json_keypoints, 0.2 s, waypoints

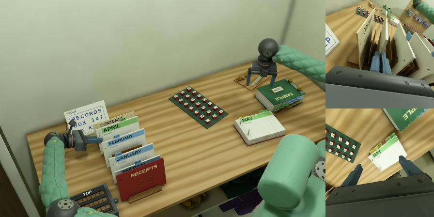R 550 -571 258, 0 0 -100, -75 -66 0, 102. L 909 150 115, -35 -87 -34, -93 29 21, 5. Base. Camera -101 680 1388, 52 -49 -70, -68 -73 -1
{"right": {"points": [550.4, -571.0, 377.8, 596.1, -530.0, 258.0, 504.7, -611.3, 257.7]}, "left": {"points": [951.3, 255.1, 154.9, 897.7, 153.8, 117.3, 920.6, 146.6, 112.1]}, "base": [0.0, 0.0, 0.000]}

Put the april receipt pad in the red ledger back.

{"right": {"points": [550.0, -571.2, 378.0, 595.8, -530.1, 258.2, 504.4, -611.4, 257.8]}, "left": {"points": [957.4, 253.0, 197.9, 905.8, 151.0, 160.1, 924.7, 145.0, 155.9]}, "base": [0.1, 0.1, 0.000]}
